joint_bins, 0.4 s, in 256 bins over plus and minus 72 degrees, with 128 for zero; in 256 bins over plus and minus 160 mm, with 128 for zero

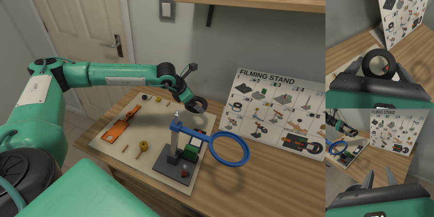R joints 57 98 -50 140 -81 40 -1, 441 -290 274, 55 56 -62, 71 -71 0, 36. L joints 84 61 -89 114 -107 47 18, 629 219 161, 51 -42 -75, -64 -77 0, 99. Torso joints 602. Base. Head 34 42. Camera 122 47 599, 61 42 -68, 56 -83 0

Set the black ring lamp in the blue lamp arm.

127 128 127 128 127 127 128 84 137 127 134 140 142 137 123 206 131 128 128 128 128 128
